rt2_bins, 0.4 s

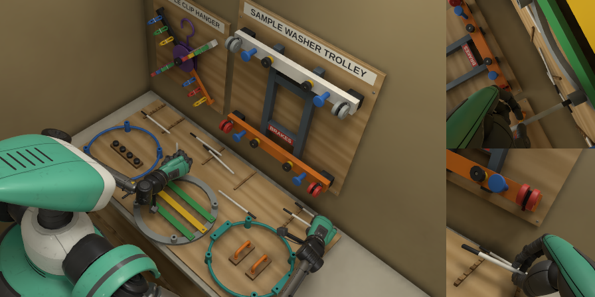R 672 -344 900, 39 30 -87, 90 8 43, 2, tips 15 39 124, 24 56 126, 6 56 125, -10 43 56, -22 42 51. L 539 143 958, 66 73 -19, -75 66 -5, 1, tips 18 -35 106, 20 -56 108, 7 -45 63, -10 -43 56, -22 -42 51. Base. Camera -186 -659 2204, 51 43 -75, 69 -73 6

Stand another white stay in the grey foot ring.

0 76 168 160 106 64 170 255 128 128 128 128 128 128 128 128 128 128 128 128 128 128 128 121 108 129 106 139 132 235 128 130 128 127 124 127 128 130 136 128 130 134 129 131 132 128 128 128
